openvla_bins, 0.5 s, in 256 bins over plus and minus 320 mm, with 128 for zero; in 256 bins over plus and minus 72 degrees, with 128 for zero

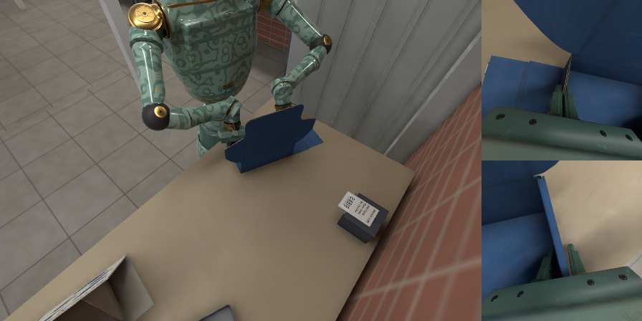R -34 -24 1018, 0 87 50, -93 19 -32, 24. L 203 -99 1028, 20 87 44, -93 32 -20, 2. Base. Camera 836, -2 -58 -81

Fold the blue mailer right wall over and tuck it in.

129 123 121 128 128 127 62 128 128 128 128 128 128 1 128 128 128
